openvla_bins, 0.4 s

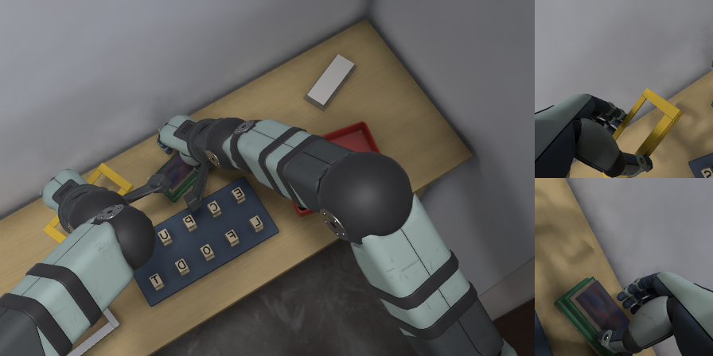R -132 -33 1143, -1 34 94, -78 -59 21, 43, tips 12 11 105, 18 67 106, 4 66 105, -10 67 102. L -246 39 990, 0 35 94, 74 63 -23, 50, tips 12 -7 105, 17 -70 108, 3 -68 106, -11 -68 102. Base. Camera 1883, 0 -35 -94

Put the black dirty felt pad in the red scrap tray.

128 129 129 128 128 128 55 128 132 128 128 122 128 128 122 128 128 123 128 128 128 128 128 128 128 111 128 128 128 128 128 128 128 128 128 128 129 128 128 128 128
